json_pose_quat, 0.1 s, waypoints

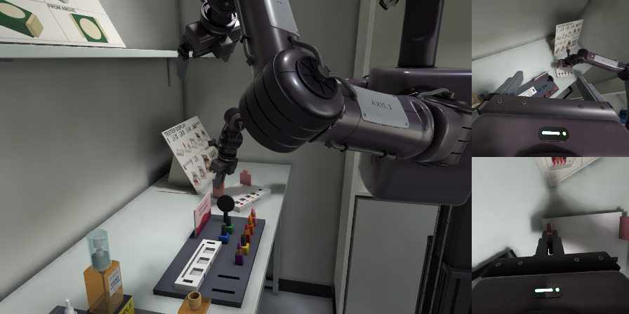R 610 -364 78, 30 -15 -94, -42 -91 1, 7. L 510 67 544, 43 -65 -62, -63 -71 31, 110. Base. Camera 265 804 559, 22 -93 -29, -97 -23 0
{"right": {"position": [0.610, -0.364, 0.078], "rotation": [0.039, 0.962, -0.212, 0.165], "gripper": 0.007}, "left": {"position": [0.510, 0.067, 0.544], "rotation": [0.278, 0.862, -0.260, 0.335], "gripper": 0.110}, "base": [0.000, 0.000, 0.000]}

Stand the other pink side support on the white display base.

{"right": {"position": [0.609, -0.364, 0.074], "rotation": [0.035, 0.962, -0.210, 0.169], "gripper": 0.000}, "left": {"position": [0.509, 0.068, 0.544]}, "base": [0.000, -0.001, 0.000]}
